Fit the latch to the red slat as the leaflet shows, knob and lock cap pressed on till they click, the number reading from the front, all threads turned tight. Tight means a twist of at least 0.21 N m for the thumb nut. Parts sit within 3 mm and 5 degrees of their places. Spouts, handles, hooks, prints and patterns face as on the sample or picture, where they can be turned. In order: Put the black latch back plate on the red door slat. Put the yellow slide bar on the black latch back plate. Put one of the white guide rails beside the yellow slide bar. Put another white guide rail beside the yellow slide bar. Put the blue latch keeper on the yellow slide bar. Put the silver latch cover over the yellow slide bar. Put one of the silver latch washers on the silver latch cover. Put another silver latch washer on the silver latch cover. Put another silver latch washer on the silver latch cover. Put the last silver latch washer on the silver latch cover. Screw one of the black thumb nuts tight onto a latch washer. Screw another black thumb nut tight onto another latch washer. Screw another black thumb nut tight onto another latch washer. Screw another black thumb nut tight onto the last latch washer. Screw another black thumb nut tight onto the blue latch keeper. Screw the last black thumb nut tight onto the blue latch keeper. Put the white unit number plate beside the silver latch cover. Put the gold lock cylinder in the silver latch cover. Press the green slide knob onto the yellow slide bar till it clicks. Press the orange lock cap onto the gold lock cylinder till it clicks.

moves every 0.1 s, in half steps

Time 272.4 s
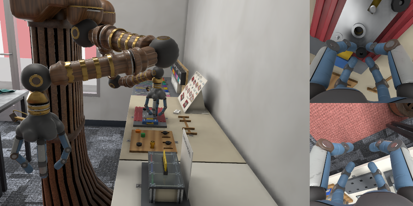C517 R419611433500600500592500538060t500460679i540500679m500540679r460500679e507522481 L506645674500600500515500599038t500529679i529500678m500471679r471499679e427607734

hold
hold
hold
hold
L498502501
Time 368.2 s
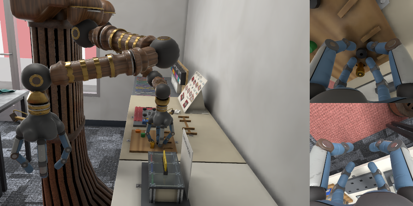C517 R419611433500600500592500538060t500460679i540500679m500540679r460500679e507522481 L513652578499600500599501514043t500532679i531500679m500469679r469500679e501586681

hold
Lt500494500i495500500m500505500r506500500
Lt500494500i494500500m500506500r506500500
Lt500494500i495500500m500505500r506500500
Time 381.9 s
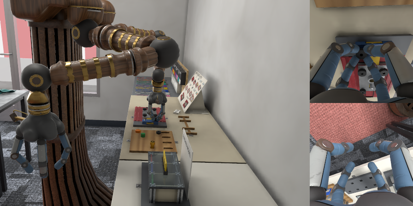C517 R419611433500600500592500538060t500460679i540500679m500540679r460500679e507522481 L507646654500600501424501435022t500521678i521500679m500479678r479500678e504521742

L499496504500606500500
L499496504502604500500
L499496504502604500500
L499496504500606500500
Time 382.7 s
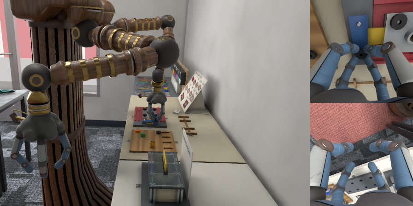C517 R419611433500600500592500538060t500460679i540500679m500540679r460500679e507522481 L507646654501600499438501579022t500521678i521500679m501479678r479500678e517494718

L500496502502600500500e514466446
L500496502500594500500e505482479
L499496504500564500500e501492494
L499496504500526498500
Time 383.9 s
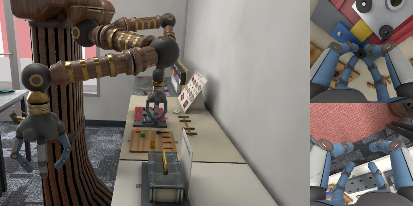C517 R419611433500600500592500538060t500460679i540500679m500540679r460500679e507521481 L507645654500600500491500600027t500522678i523500680m501476679r477499678e517494718

L498500501500432498500t500505500i506500499m499495499r495500500
L498500501498406500500i506500499r495501500
L498500501498394500500t500503500i504500500
L497500503500392500500m500499501
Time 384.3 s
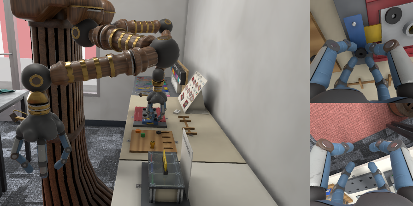C517 R419611433500600500592500538060t500460679i540500679m500540679r460500679e507522481 L507645654500600500433500574036t500527678i529500678m500471678r472500678e512504730

L498500501500394500500i500500501r499500501
L498498500500394498500
L498498500500394498500i499500500e466570545
L498500501500394498500t500501501
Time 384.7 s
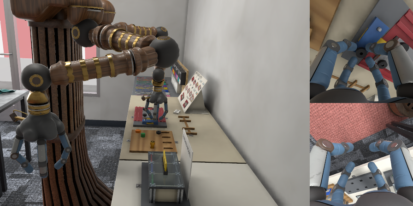C517 R419611433500600500592500538060t500460679i540500679m500540679r460500679e507522481 L507645654500600501400500502037t500528678i529500679m500471679r471500679e505518741

L497500503500392500500
L498500501498392500500
L498500501500394498500e457576530
L498500501500394498500
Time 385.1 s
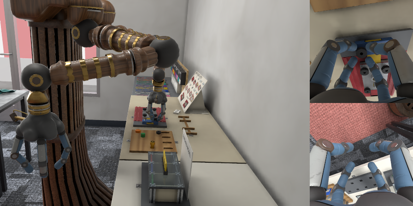C517 R419611433500600500592500538060t500460679i540500679m500540679r460500679e507522481 L507645654499600501431500428038t500529679i529500679m500471679r471500679e496534749

L498500501500394498500
L500500502500394500500
L498500501500394500500e452576510
L498500501500392498500
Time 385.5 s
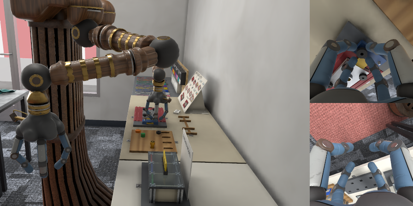C517 R419611433500600500592500538060t500460679i540500679m500540679r460500679e507522481 L507645654499600500506500400038t500529679i529500679m500471679r471500679e486550753

L498500501500392498500
L498500501502396500500
L498498501502404500500e467554494
L498500500500414498500
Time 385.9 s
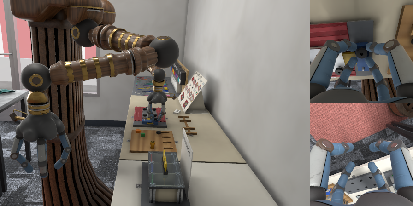C517 R419611433500600500592500538060t500460679i540500679m500540679r460500679e507522481 L507645654499600500575501434038t500529679i529500679m500471679r471500679e476565753

L498500500500414498500
L498500501500404500500e449572481
L498500501500396500500
L498500501502394500500e443580465
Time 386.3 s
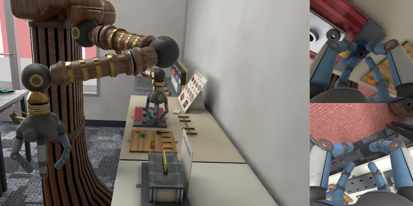C517 R419611433500600500592500538060t500460679i540500679m500540679r460500679e507522481 L507645654499600498600501501038t500529679i529500679m500471679r471500679e464579750

L498498501502394499500
L498500501502392499500e441580450
L498500501502392500500
L498500501500394500500e442574436
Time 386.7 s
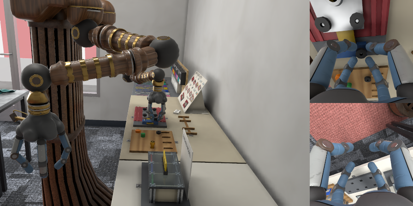C517 R419611433500600500592500538060t500460679i540500679m500540679r460500679e507522481 L507645654500600499574501567038t500529679i529500679m500471679r471500679e450597739

L498500501502416500500
L498500501502458500500
hold
L498500501500500498500
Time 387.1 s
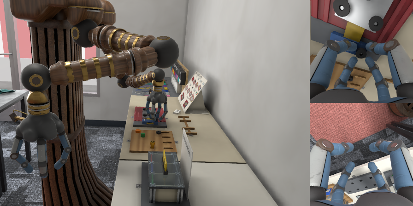C517 R419611433500600500592500538060t500460679i540500679m500540679r460500679e507522481 L507645654500600499533501594038t500529679i529500679m500471679r471500679e444604732

hold
hold
L498502501500502500500t500494500i495500500m500505500r506500500e509492504
L498504501500506500500e515484512
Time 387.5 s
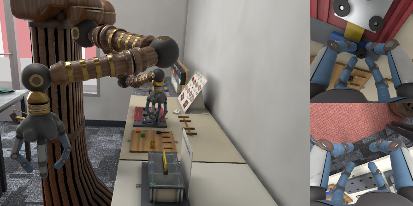C517 R419611433500600500592500538060t500460679i540500679m500540679r460500679e507522481 L507645654500600499534500594036t500528679i528500679m500472679r472500679e444604733

L500502502500508500500t500494500i494500500m500505500r506500500e520480518
L500500502500510500500t500494500i494500500m500506500r506500500e518482517
L500498502500520500500t500499500i494500500m500506500r501500500e512490509
L498498501500536500500t500496498i495500497m500505497r505500497
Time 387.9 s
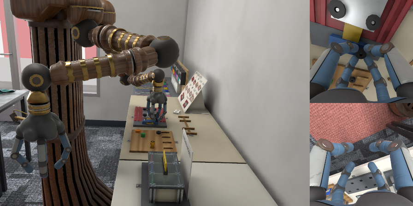C517 R419611433500600500592500538060t500460679i540500679m500540679r460500679e507522481 L507646654500600500543500590026t500522680i523500680m500476680r477500680e448600736

L498500501500566500500t500491494i487500492m500513492r513500492
L499500504498592500500t500485492i481501489m501518489r520500489e554436549
L499498504498604500500t500485492i480501489m501519489r521499489
L498496501498606500500i481502489r520499489e563422543
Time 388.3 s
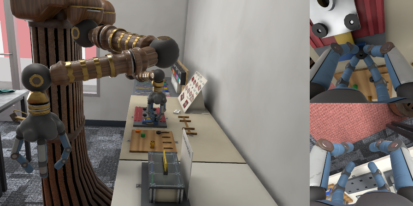C517 R419611433500600500592500538060t500460679i540500679m500540679r460500679e507522481 L507646654500600500588500547022t500520678i521499678m499478678r479500678e458587745

L498496501500606502500t500487493i481503489m502519489
L498496501500606502500e561422528
L497496503498604500500
L497496503498604500500
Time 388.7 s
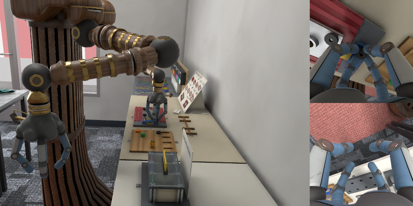C517 R419611433500600500592500538060t500460679i540500679m500540679r460500679e507522481 L507646654500600500595500469022t500520679i521499678m499478678r479500678e472570752

L497496503500606502500e558424509
L497496503500606502500
L497496503498604500500
L497496503498604500500
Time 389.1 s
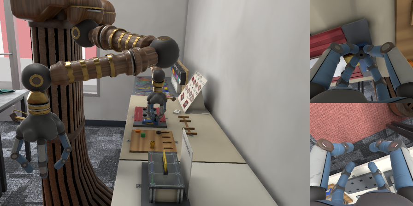C517 R419611433500600500592500538060t500460679i540500679m500540679r460500679e507522481 L507646654500600500543500410022t500520679i521499678m499479678r479500678e484553753

L499496504500606500500e551424488
L499496504500606500500i481504489m503518490r520498489
L499496504500604502500
L499496504500604502500
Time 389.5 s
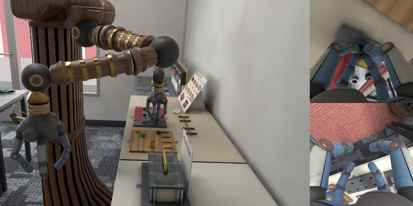C517 R419611433500600500592500538060t500460679i540500679m500540679r460500679e507522481 L507646654500600501465500406022t500521679i521500678m500479678r479500678e495536749

L499496504500606500500e542430474
L499496504500606500500
L499496504500604500500
L499496504500604500500
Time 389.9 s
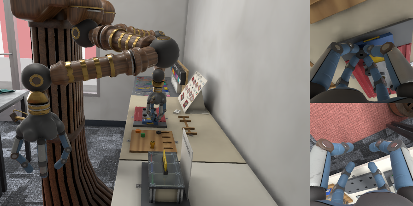C517 R419611433500600500592500538060t500460679i540500679m500540679r460500679e507522481 L507646654500600501408500460022t500521679i521500678m501479678r479500678e504521742

L500496502500606500500
L500496502500606500500
L500496502500606500500
L500496502500606500500e527444449
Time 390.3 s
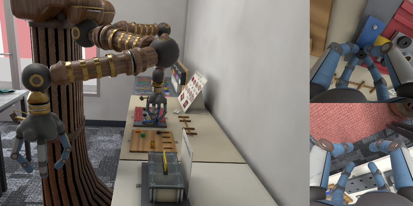C517 R419611433500600500592500538060t500460679i540500679m500540679r460500679e507522481 L507646654500600500408500539022t500521679i521500678m501479678r480500678e512507732

L499496504500604500500
L499496504500604500500
L498496501500606500500t500486492m500518489
L498496501500598500500
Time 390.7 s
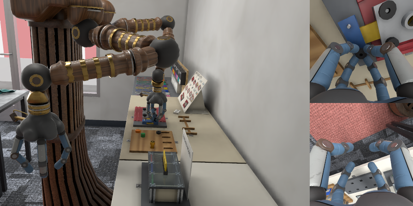C517 R419611433500600500592500538060t500460679i540500679m500540679r460500679e507522481 L507646654501600500465500594022t500521679i522500679m501479678r480499678e517495719

L498496501500560500500
L499496504500520500500
hold
hold
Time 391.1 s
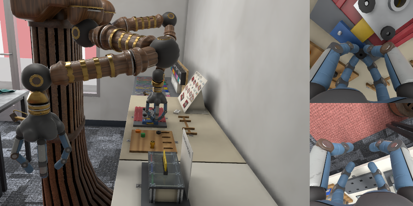C517 R419611433500600500592500538060t500460679i540500679m500540679r460500679e507522481 L507646654500600500491500600022t500520678i522500679m501478678r480499678e518491714

L498494501t500490495i485502492m500514493r514500493
L498494501500496500500t500497499i495501498m500505498r505500498e494510515
L498494501500492500500t500501500i501500500m500499500r499500500e492518525
L497494503500490500500i501500500e492518525
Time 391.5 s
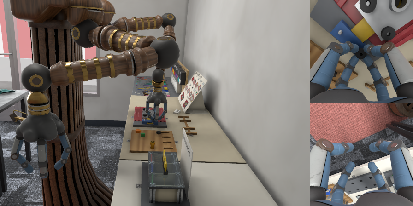C517 R419611433500600500592500538060t500460679i540500679m500540679r460500679e507522481 L507646654500600500489500599024t500521679i522500679m501478679r479499679e517493717

L497496503500478500500t500501499i501500499m500498499r499500499
L498498501500462498500t500502499i502500499m500498499r498500499
L498500501500434498500t500506499i505500499m499495499r495501499
L498500501498408500500t500505500i505499500m499495500r494501500
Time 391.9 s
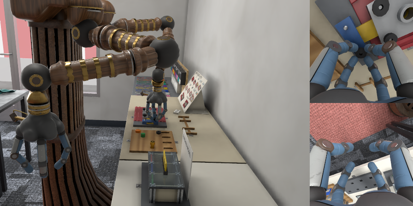C517 R419611433500600500592500538060t500460679i540500679m500540679r460500679e507522481 L507645654501600501458500591031t500525678i526501678m501474678r476499678e515499724

L497500503498396500500m499497501
L497500503500396500500i501500501
L498500501500396500500
L498500500500394498500
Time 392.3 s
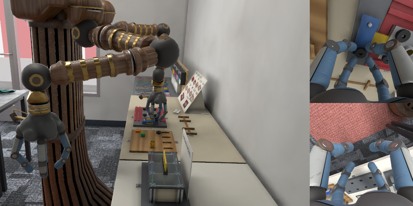C517 R419611433500600500592500538060t500460679i540500679m500540679r460500679e507522481 L507646654500600501406500534037t500528678i529500679m500471679r471500678e509512736

L498500500500394498500e466570543
L498500501500396500500t500501500
L498500501500396500500
L498500501500396498500e461570533
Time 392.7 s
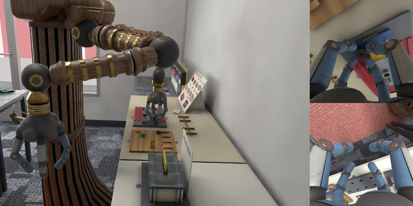C517 R419611433500600500592500538060t500460679i540500679m500540679r460500679e507522481 L507646654499600501411500455038t500529678i529500679m500471679r471500678e501526745

L500500502500396498500
L498500501500394498500
L498500501500394498500e456574520
L498498501500396498500
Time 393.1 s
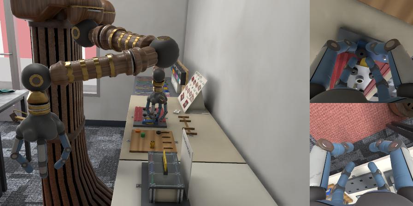C517 R419611433500600500592500538060t500460679i540500679m500540679r460500679e507522481 L507646654499600501471500404038t500529678i529500679m500471679r471500678e491542751

L498498501500396500500
L498500501500396500500e449578506
L498500501500396498500
L498500501500398498500
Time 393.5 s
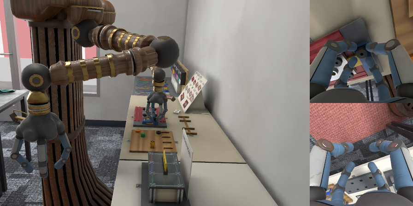C517 R419611433500600500592500538060t500460679i540500679m500540679r460500679e507522481 L507645654499600500549500413038t500529678i529500679m500471679r471500678e480559753

L498500501500406498500e467552494
L498500501502414500500
L498500500500414500500
L498500501500406500500
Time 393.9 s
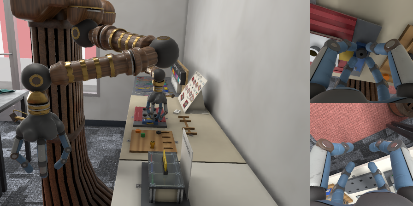C517 R419611433500600500592500538060t500460679i540500679m500540679r460500679e507522481 L507646654499600499594501465038t500529678i529500679m500471679r471500678e471571752

L498500501502398499500e445578474
L498500501502396500500
L498500501500396500500e441580458
L498500501500396498500
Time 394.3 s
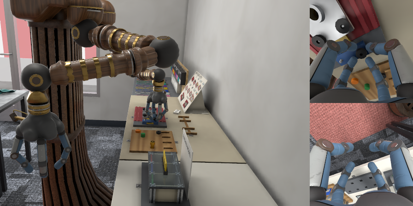C517 R419611433500600500592500538060t500460679i540500679m500540679r460500679e507522481 L507646654499600499591501542038t500529678i529500679m500471679r471500678e457588745

L498500500502396499500e442576444
L498500501502394500500
L496500501502414500500
L498500501502458500500
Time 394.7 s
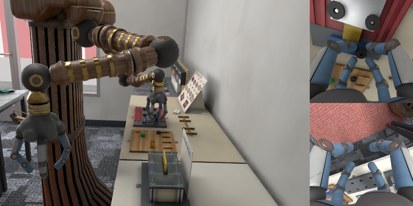C517 R419611433500600500592500538060t500460679i540500679m500540679r460500679e507522481 L507646654500600499538501593038t500529678i529500679m500471679r471500678e444603734

hold
hold
hold
L498500501500502498500t500496500i494500499m500505500r504500500
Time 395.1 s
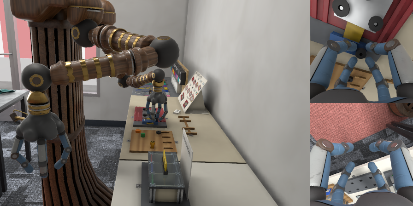C517 R419611433500600500592500538060t500460679i540500679m500540679r460500679e508522481 L507646654500600500534500594038t500529678i529500679m500471679r471500678e444604733

L498502501500504498500e511488513
L498502501500508500500t500496501i494500500m500505500r504500501e515484514
L498500501500510500500t500496500i495500500m500505500r504500500e512488509
L500500502498520500500t500495500i500499500m500505500r505500500e515486514
